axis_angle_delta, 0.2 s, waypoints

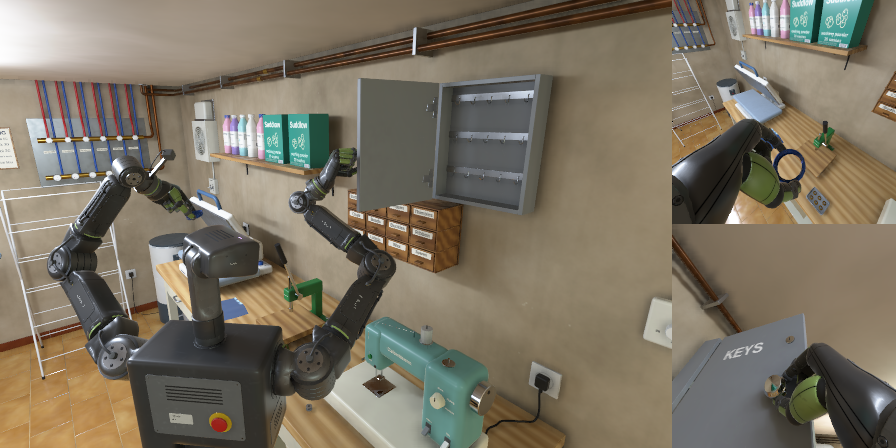R 425 -311 785, 14 -99 10, -21 7 98, 3, tips 14 32 123, 16 55 123, 7 45 62, -10 43 56, -22 42 51. L 382 206 628, 25 -53 -81, -93 -38 -4, 29, tips 16 -17 124, 15 -76 125, 6 -45 63, -10 -43 56, -22 -42 51. Camera -643 -357 898, 95 12 -27, 12 -99 -1

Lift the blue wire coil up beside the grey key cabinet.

right position: 0.1 -0.3 -0.2; rotation: 0.98 0.19 -0.01 1.0; gripper: 0.0; thumb: 0.1 -0.4 -0.1; index: 0.0 0.9 0.1; middle: 0.0 -0.1 0.5; ring: 0.0 -0.2 0.6; little: 0.1 -0.2 0.4
left position: -0.1 0.1 0.2; rotation: 0.01 -1.00 -0.01 0.4; gripper: 1.3; thumb: 0.2 -2.3 -0.5; index: 0.3 2.2 -0.5; middle: 0.0 0.0 0.1; ring: 0.0 0.0 0.0; little: 0.1 0.1 0.1
